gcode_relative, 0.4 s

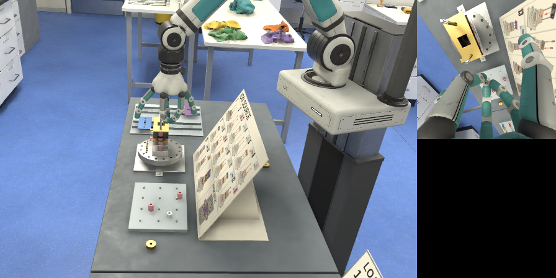R 566 -52 208, 1 1 -100, 6 100 1, 10, tips 0 -12 147, 90 -29 145, 8 10 147, -8 12 146, -89 -29 145. Base. Camera 911 1026 793, -35 -79 -50, -93 37 8

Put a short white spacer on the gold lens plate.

G91 G1 X-10.1 Y-88.1 Z17.8 A0.1 B0.1 C-12.0 S0.0
